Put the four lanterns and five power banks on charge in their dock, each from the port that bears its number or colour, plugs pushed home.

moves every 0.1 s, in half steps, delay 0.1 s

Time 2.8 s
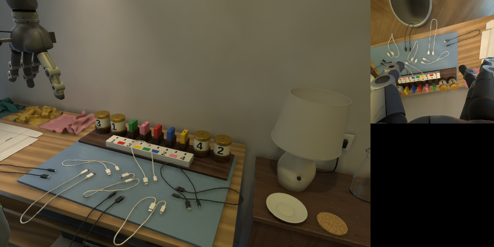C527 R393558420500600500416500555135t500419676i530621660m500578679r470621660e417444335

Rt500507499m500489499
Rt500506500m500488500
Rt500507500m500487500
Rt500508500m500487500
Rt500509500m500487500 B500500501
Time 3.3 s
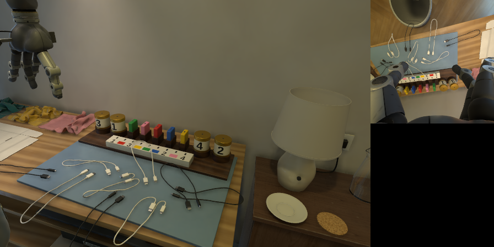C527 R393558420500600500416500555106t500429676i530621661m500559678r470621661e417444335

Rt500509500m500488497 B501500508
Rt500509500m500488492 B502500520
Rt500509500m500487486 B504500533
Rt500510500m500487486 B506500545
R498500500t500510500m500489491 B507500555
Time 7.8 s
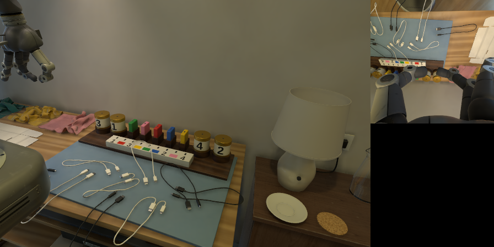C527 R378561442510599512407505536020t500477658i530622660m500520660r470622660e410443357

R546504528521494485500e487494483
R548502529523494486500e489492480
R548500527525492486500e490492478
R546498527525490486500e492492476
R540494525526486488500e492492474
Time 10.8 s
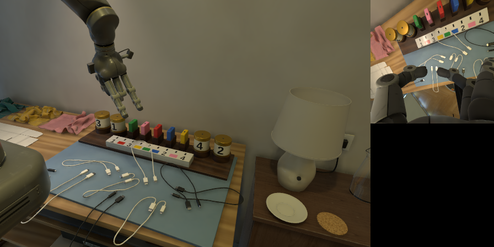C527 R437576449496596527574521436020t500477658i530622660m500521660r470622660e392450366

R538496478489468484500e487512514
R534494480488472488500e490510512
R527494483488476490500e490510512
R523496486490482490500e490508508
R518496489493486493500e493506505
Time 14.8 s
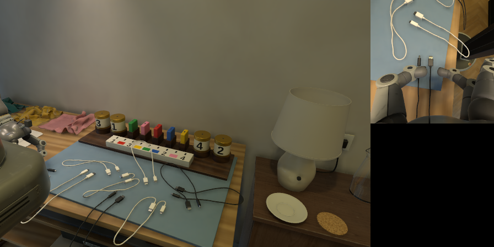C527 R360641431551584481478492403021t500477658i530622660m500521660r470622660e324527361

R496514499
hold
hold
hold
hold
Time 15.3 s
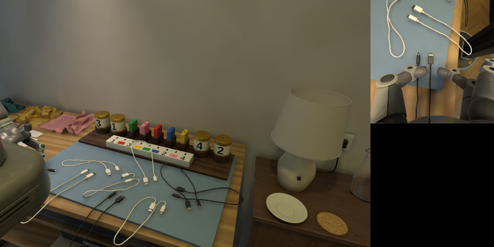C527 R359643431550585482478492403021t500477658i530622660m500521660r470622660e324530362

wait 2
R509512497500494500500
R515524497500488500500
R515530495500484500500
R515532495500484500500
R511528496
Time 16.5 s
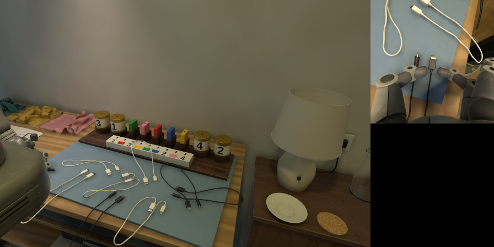C527 R363653430552585489490493401021t500477658i530622660m500521660r470622660e322536359

hold
hold
hold
hold
Rt500498501
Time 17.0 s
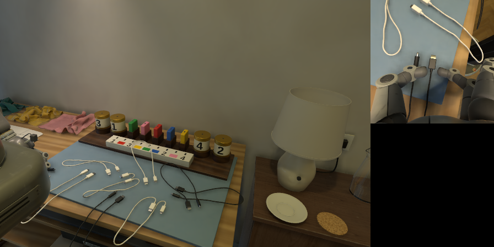C527 R362654430552585489490493401021t500477657i530622660m500521660r470622660e322536359

hold
R502502500
hold
hold
hold
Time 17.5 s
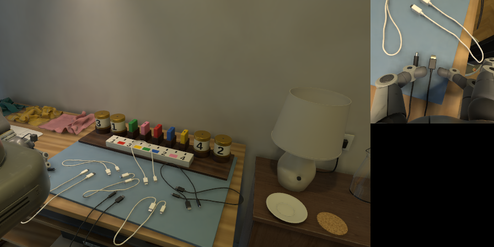C527 R363654430552585489490493401022t500477657i530622660m500521660r470622660e322536359

hold
Rt500504501i500503497m500495500r500503497
Rt500505501
Rm500495500
R502502498t500504500m500495500
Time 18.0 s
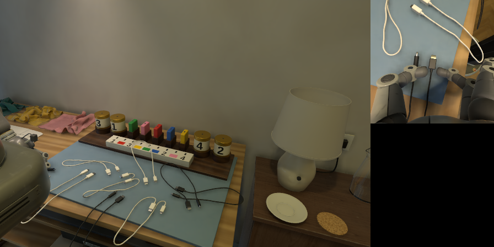C527 R363654430552585489490493401016t500479658i530621660m500518660r470621660e322536359

Rt500503500m500495500
Rt500503500m500495500
Rt500501499m500496498
Rt500504497i500500499m500491495r500500499
Rt500508495i500496503m500486491r500496503
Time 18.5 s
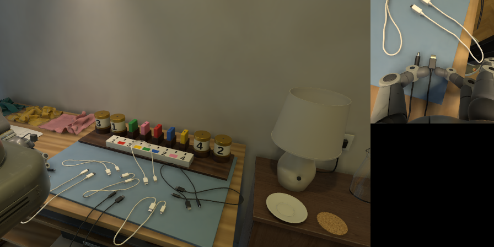C527 R362654430552585489490493401010t500482659i530621660m500515661r470621660e322536359

Ri500494505m500485491r500494505
Rt500509495i500495504r500494504
Ri500496503r500496503
Ri500496503r500496502
Rr500495503
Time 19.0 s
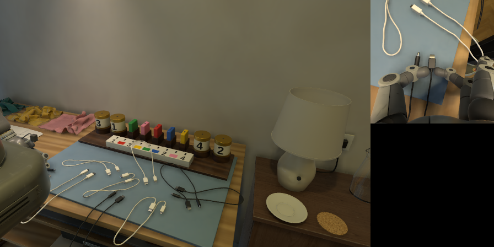C527 R363654430552585489490493401009t500482658i530612668m500514660r470611668e322536359

hold
R502496498i500498501r500494504
R502484498
R500472500
R500464500i500497502r500499500
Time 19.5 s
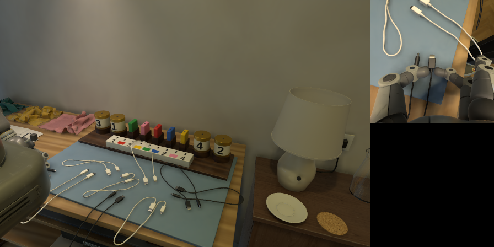C527 R363652430552585489490493401009t500482658i530607671m500514660r470604673e322535358

R502462500
R500464500
R500472498i500499500r500497501
R500480500
R502488500r500495502
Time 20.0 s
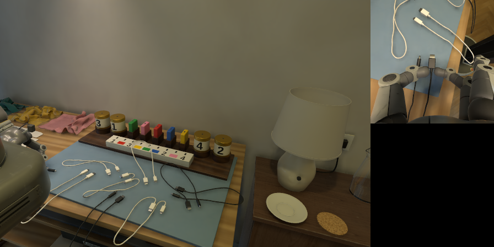C527 R363643430552585489490493401009t500482658i530604673m500514660r470602673e322528357

Ri500496502r500495502
hold
R500500500i500495503
hold
R502490502e498502498
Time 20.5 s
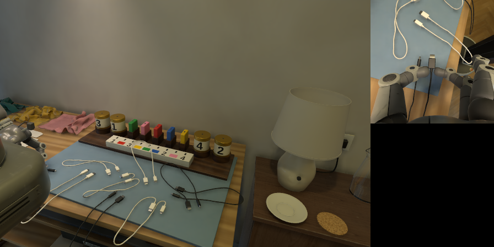C527 R363641430552585489490493401009t500482658i530600674m500514660r470595676e322527357

R505474505502500502500
R512454510503502507500
R519436520504504511500
R531426532508504514500
R543426544509504518500
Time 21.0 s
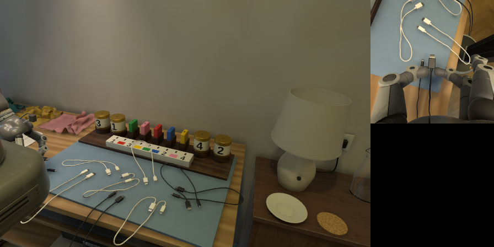C527 R365632433548587490489495401009t500482658i530599675m500514660r470595676e322520356

R553436558510506522500
R563454568512506523500
R570470575512506524500
R570478575513506527500
R569482577513508527500
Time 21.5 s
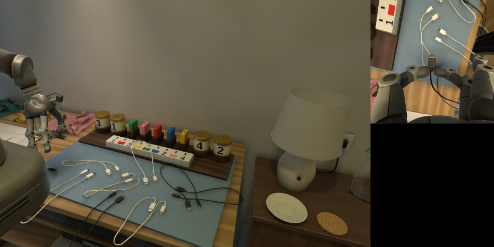C527 R380617450528596497484502401009t500482658i530599675m500514660r470595676e333503369

R572484576513508529500
R572484576513508529500
R571484578513506529500e593480569
R570484575513506529500e598488566
R570484575511508528500e603496563
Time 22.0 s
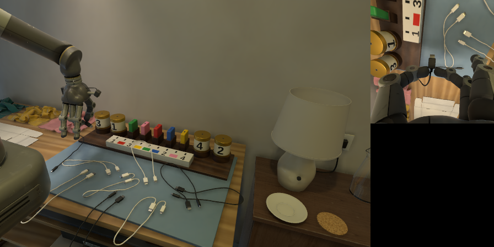C527 R399613472502600508476508403009t500482658i530599675m500514660r470595676e357495391

R569484577510506526500
R569486577510506526500
R567490577508506524500
R567498577507504519500
R561520570507504516500
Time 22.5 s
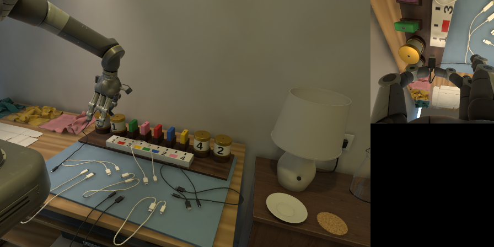C527 R417609494479596516467509406009t500482658i530599675m500514660r470595676e386498407

R551552556504502511500
R532564538503500507500
R511554516
R500536502
R496522497
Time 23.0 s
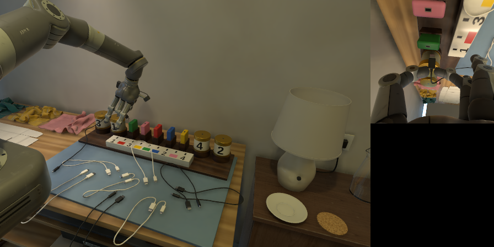C527 R429620507471594519465508406009t500482658i530599675m500514660r470595676e406514415

R503516496
R509512496
R515508495
R518502493
R516500493
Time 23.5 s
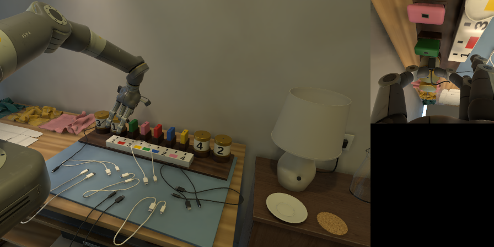C527 R431624506471594520465509407009t500482658i530599675m500514660r470595676e407517415

R513498494
hold
hold
R495498493
R485494481502500498500
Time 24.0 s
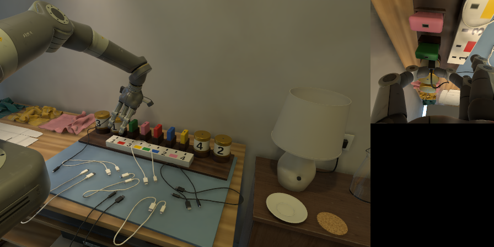C527 R433624505471594520465509407009t500482658i530599675m500514660r470595676e408516415

R469492468504500499500
R455494455507500497500
R448500450511500496500e425452476
R449504446511500496500
R461518456507500495500
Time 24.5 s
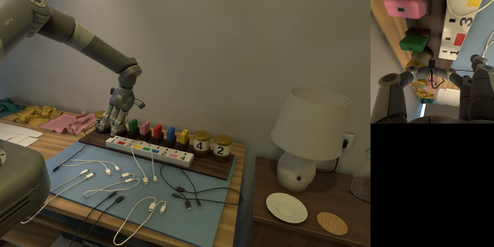C527 R424623496472593526465515407009t500482658i530599675m500514660r470595676e394505411

R480536476505500497500
R493544493
R500536500
R500522502
hold
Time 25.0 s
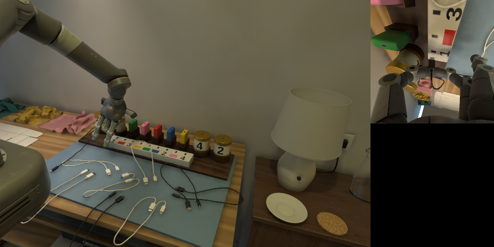C527 R419631490475592530466520408009t500482658i530599675m500514660r470595676e388505410

hold
hold
hold
Rt500514492i500501499m500479488
Rt500515491m500477486
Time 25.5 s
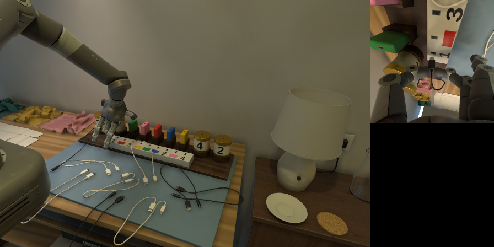C527 R419632490475592529466520408009t500482658i530599675m500514660r470595676e388506410

Rt500516490i500500499m500476485
Ri500498501
Ri500496501
Ri500496502
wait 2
R509502496503498507500
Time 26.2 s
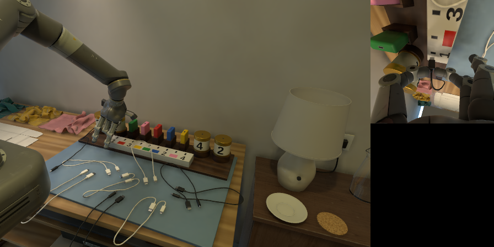C527 R419632490475592529466520408009t500482659i530595676m500514661r470595676e388506410

R516506493504498513500
R521508494505498515500
R517506495506496513500
R507506497504498509500
R500504500
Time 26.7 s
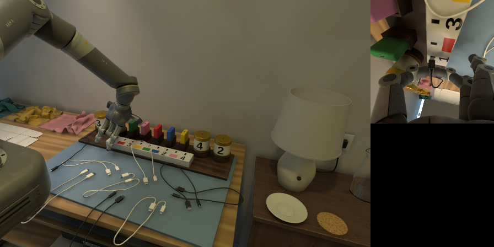C527 R422634489465588532466520408009t500482659i530595677m500514661r470595676e397506412

R498504500
hold
R500500500
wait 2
R498500502
R497502504
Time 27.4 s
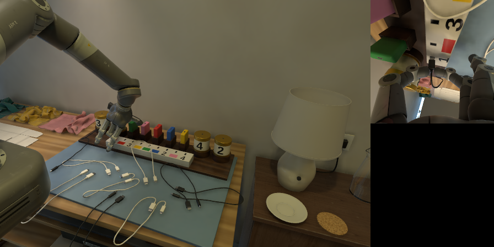C527 R422634489464587533466520408009t500482659i530595677m500514661r470595676e398507412

R496504501
hold
R498502498
R498504498498500498500
R500506498494502487500
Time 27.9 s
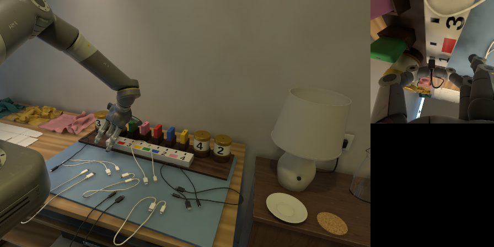C527 R421635489464587533466520408009t500482659i530595677m500514661r470595676e398508412

R500504498490506476500
R498502500490506474500
R500504500490506476500
R504504501492506478500
R502504500493504481500
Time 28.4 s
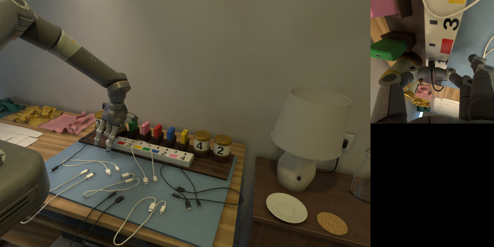C527 R421636489481594527466520408009t500482658i530595677m500514661r470595676e386509410

R502502500493504481500
R504504501491504480500
R504504501491504480500
R502504500493504481500
R500504502496504487500
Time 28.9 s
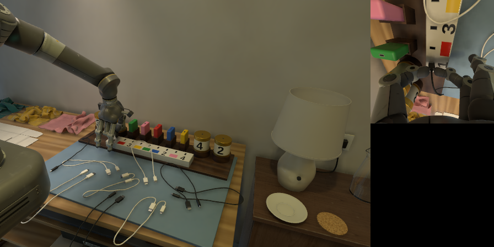C527 R422636489500598521466520408009t500482659i530595677m500514661r470595676e375514407

R497506504
hold
hold
R500510502t500519488i500501499m500472482
R500516502t500523484m500466475
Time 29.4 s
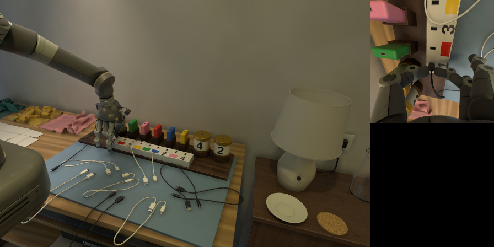C527 R422636489506598520465520408009t500482659i530595677m500514661r470595676e371516406

R500520502502500500500t500524483m500465474
R497522504m500465473
R497522504i500499500m500465474
R499522504500500500500
Rm500465474
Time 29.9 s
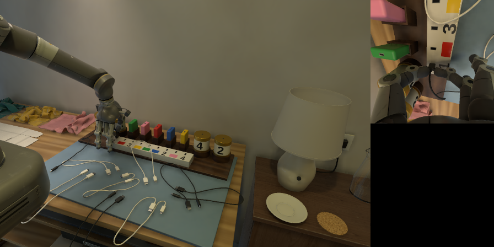C527 R422638490506598521465522409009t500481659i530595676m500513659r470595676e371517407

R498518500
hold
hold
R498522502
R498524502
R495526503
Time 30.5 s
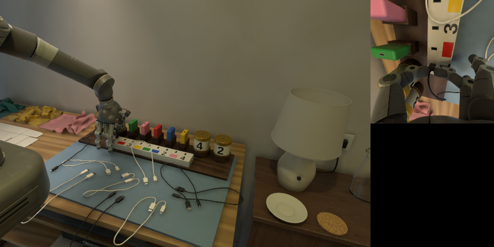C527 R422638490507597522466523409009t500481659i530594676m500513659r470595676e371518407

R493526503
hold
R497526504
R502526500
R506528499
Re503520505
hold
